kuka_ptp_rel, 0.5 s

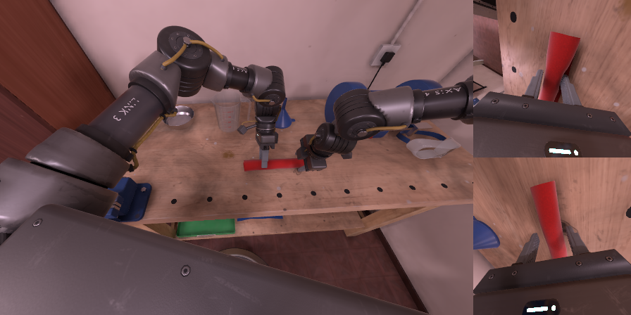R joints 108 20 -119 118 -58 -15 76, 520 -130 912, 33 11 -94, -90 -28 -35, 54. L joints 101 -3 -120 72 -63 48 94, 487 6 905, -45 -13 -88, 84 26 -47, 36. Torso joints 705. Base. Camera 122 18 1393, 59 15 -80, 24 -97 0

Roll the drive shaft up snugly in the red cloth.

R: PTP_REL {A1 10.80, A2 8.40, A3 1.24, A4 6.61, A5 -5.84, A6 21.20, A7 -1.32}
R: GRIP(55.1)
L: PTP_REL {A1 3.47, A2 -5.49, A3 3.94, A4 6.56, A5 -0.38, A6 -18.79, A7 11.52}
L: GRIP(60.1)
